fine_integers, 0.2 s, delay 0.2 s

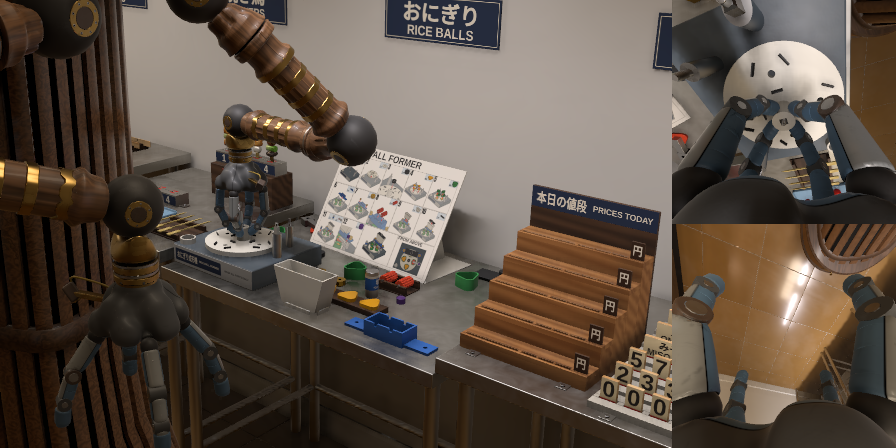R 300 -444 241, 0 0 -100, 77 64 0, 195, tips 0 -110 179, 109 0 179, 0 109 179, -109 0 179. L 2 620 107, 0 0 -100, 6 -100 0, 25, tips 0 22 178, 22 0 178, 0 -23 178, -22 0 178. Base. Camera 875 -1433 883, -27 90 -33, 96 29 1
30048,-44405,24069,-13331,-28422,52,19540,0,-10964,17891,10940,2,17898,0,10943,17897,-10941,2,17898,182,61999,10737,-31397,-921,2,2470,0,2166,17825,2209,-26,17836,-24,-2264,17810,-2235,-9,17798,0,0,0

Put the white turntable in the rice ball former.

30063,-44402,24060,-13330,-28419,40,19540,0,-10955,17894,10935,2,17900,0,10935,17900,-10935,2,17900,238,61995,10261,-31398,-925,9,971,0,-323,16239,-1394,250,15335,145,1325,15317,1339,-10,15320,-2,-11,-6
